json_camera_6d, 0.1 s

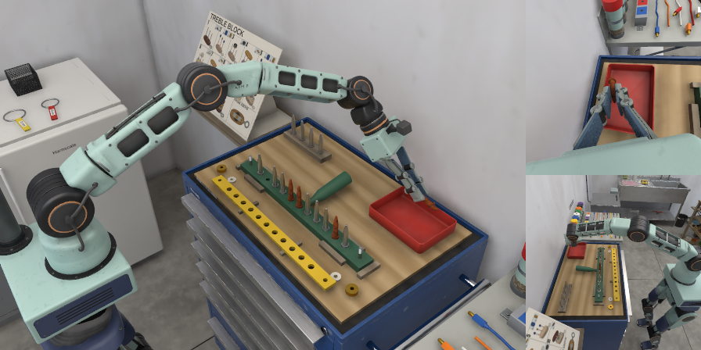R 366 38 1211, 57 80 18, -57 55 -61, 11. Base. Camera 905, -6 -78 -63
{"arm": {"position": [0.366, 0.038, 1.211], "rotation": [0.593, -0.246, -0.767, -0.568, 0.548, -0.615], "gripper": 0.011}, "base": [0.000, 0.000, 0.000]}

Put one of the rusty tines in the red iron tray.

{"arm": {"position": [0.368, 0.040, 1.211], "rotation": [0.591, -0.250, -0.767, -0.567, 0.547, -0.615], "gripper": 0.000}, "base": [0.000, 0.000, 0.000]}
